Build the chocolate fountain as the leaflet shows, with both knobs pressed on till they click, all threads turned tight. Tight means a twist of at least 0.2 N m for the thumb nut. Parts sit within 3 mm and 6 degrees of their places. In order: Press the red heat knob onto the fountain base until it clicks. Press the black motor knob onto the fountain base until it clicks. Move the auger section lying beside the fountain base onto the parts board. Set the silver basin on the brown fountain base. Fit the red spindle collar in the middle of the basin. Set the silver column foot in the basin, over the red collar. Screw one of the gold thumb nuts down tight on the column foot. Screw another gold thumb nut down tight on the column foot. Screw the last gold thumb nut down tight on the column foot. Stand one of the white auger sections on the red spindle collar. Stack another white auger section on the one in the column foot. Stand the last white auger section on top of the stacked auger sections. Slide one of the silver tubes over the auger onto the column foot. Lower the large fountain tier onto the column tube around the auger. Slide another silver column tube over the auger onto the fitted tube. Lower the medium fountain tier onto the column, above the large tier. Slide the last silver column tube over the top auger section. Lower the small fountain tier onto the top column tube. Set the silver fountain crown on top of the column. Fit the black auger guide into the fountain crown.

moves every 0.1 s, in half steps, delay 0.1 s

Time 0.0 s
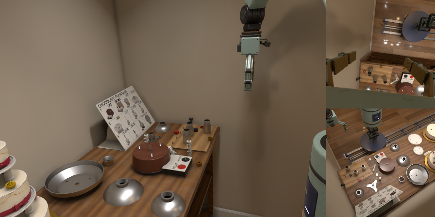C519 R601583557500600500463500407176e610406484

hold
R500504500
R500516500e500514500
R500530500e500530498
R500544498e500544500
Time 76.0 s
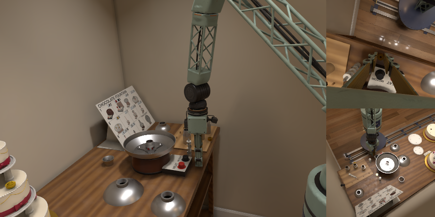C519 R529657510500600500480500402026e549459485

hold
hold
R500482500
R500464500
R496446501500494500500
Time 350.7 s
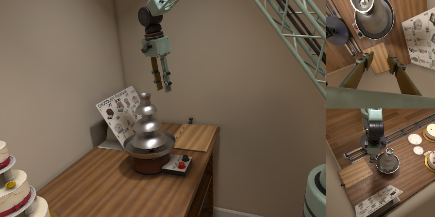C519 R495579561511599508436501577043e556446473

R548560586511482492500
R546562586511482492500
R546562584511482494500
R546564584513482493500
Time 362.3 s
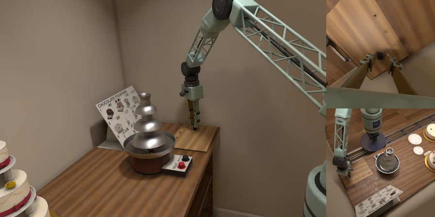C519 R536649607502600501460500591039e569488523

R502500500
R502500500498502502500
hold
hold
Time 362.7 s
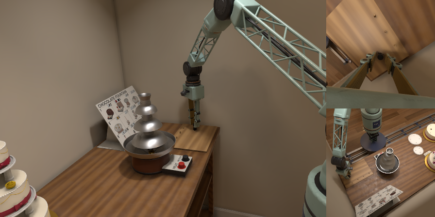C519 R536649607500600500460500592039e570488523

hold
R500500500500500500472
hold
hold
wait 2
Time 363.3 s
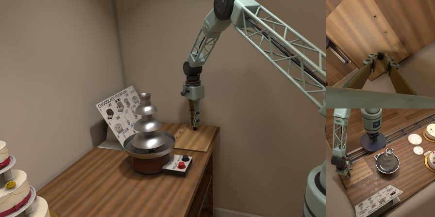C519 R536649607500600500460500592023e570488523

hold
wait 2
R500484500
R500464498
R492444489
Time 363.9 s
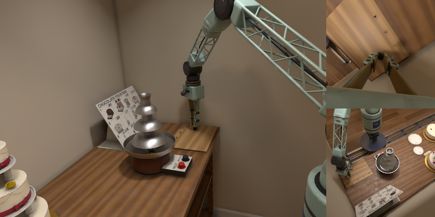C519 R536647607500600500460500592022e570486522

R483436477
R471426459
R461418449
R455416438
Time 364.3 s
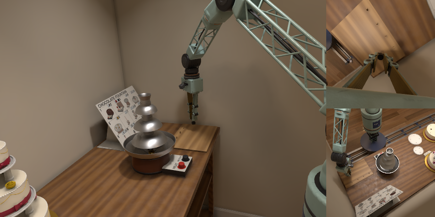C519 R533636602500600501460499592022e570478516

R452418436
R452420434
R451420432
R451422432
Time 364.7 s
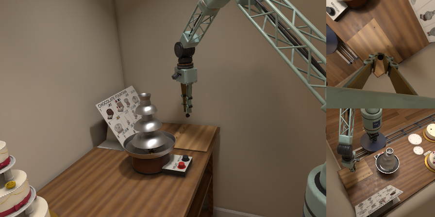C519 R522616587500600502460498592022e566461499

R449422431
R449424429
R449424429
R449426431
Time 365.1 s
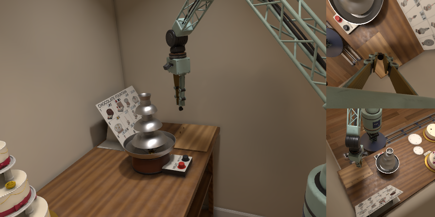C519 R512600573500600502460498592022e564450485

R447428429
R447428429
R446428427
R444428428
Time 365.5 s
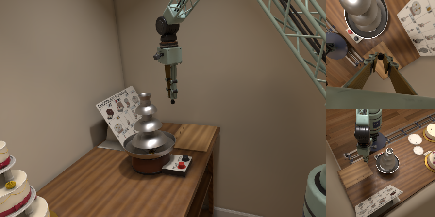C519 R501584558501600502460498592022e563442472

R446430425
R446432425
R444434426
R442436424
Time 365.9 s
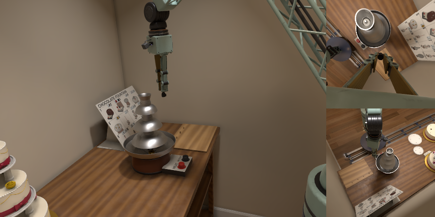C519 R491571544501600502460498592022e562437462

R444440426
R449448431
R453456438
R459472447
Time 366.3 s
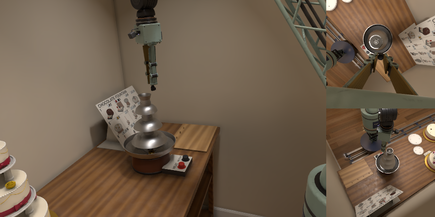C519 R480559528501600502460499592022e561433452

R468486455
R478506472
R489518488
R495524497
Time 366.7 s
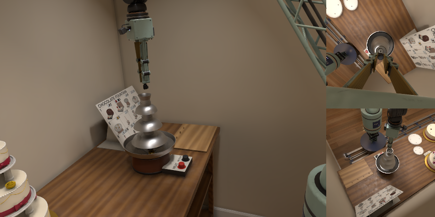C519 R473556519501600501460499592022e558432447

R500518500
R500512500
R500506500
hold
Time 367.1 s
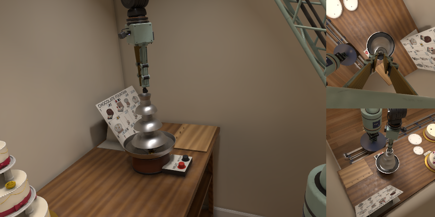C519 R473559519500600500460500592022e557433448

R500500500
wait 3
R500502500
R498506500
R498508500
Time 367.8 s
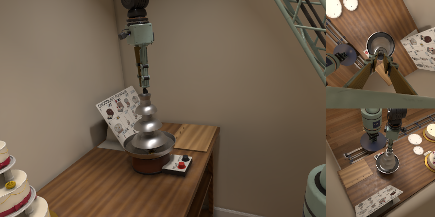C519 R473560519500600500460500592022e557433448

R498508500
R500508498
R500510500
R500510500
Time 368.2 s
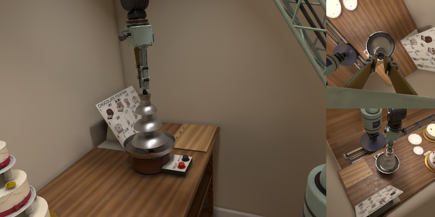C519 R473561519500600500460500592022e557434448

R500510500
R500510500
R500510500
R500510500
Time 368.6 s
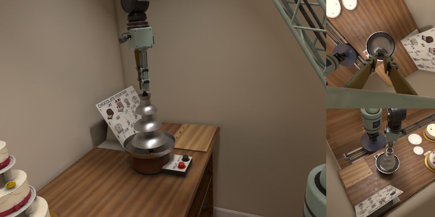C519 R472563519500600500460500592022e556434449

R500510500
R500510500
R500510500
R500508500
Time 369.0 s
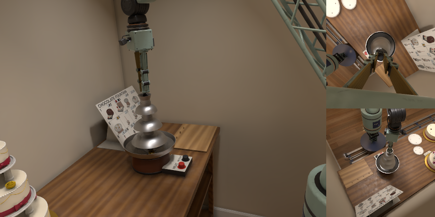C519 R472566519500600500460500592022e555435449

R500508500
R500506500
R500504500
hold
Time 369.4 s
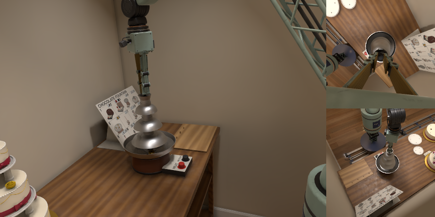C519 R473567519500600500460500592022e555435450

hold
hold
R500502500500500500511
hold
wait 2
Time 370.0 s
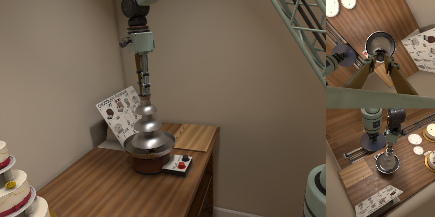C519 R473568519500600500460500592033e555435450

R500490500
R500472500
R500452500
R500438498
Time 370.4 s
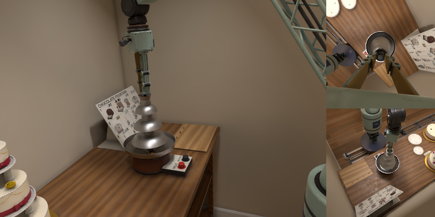C519 R472565519500600500460500592033e556434449

R500436498
R500438500
R500448500
R498460500
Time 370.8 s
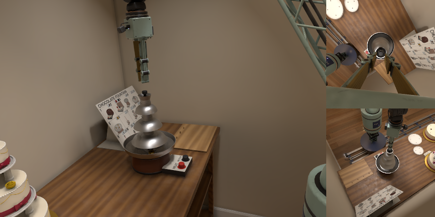C519 R473552519500600501460499592033e559432446

R498472500
R500480500
R500486500
R500490500
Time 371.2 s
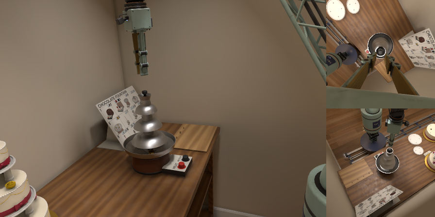C519 R472545519500600501460500592033e560431445

hold
hold
hold
R500500500
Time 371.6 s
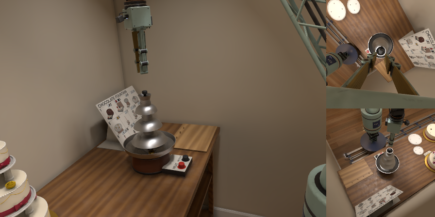C519 R472544519500600500460500592033e560431445

hold
hold
hold
hold
